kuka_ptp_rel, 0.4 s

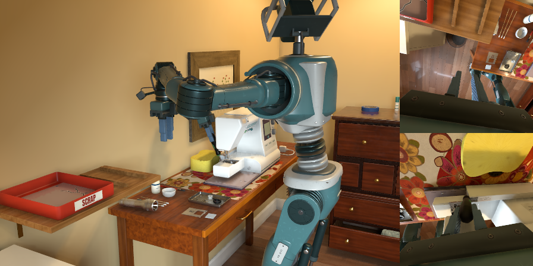R joints 81 35 -94 63 -92 97 -165, 519 -300 944, -29 -15 -94, 24 -97 8, 25. L joints 91 77 -79 123 96 -99 46, 358 328 1095, 1 0 -100, 1 -100 0, 24. Torso joints 472. Base. Camera -365 1397 1382, 48 -85 -21, -87 -49 -2

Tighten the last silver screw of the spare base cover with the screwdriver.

R: PTP_REL {A1 -0.28, A2 0.03, A3 0.60, A4 -0.09, A5 -0.61, A6 0.44, A7 40.63}
R: GRIP(0.3)
L: GRIP(24.8)
